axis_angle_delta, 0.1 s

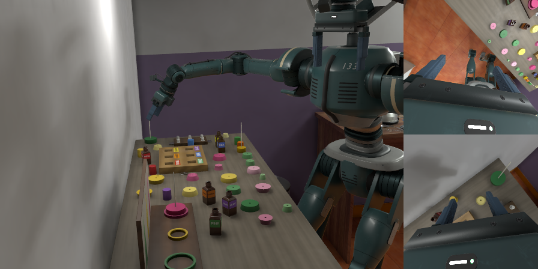R 410 -686 159, 32 -44 -84, -81 -59 0, 68. L 395 223 435, 0 0 -100, 0 -100 0, 110. Base. Camera 1229 851 554, -55 -79 -27, -82 58 -4

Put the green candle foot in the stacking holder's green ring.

right position: -2.0 -5.1 0.9; rotation: -0.21 -0.21 -0.95 2.9
left position: 0.0 0.0 0.0
base: 0.0 0.0 0.0
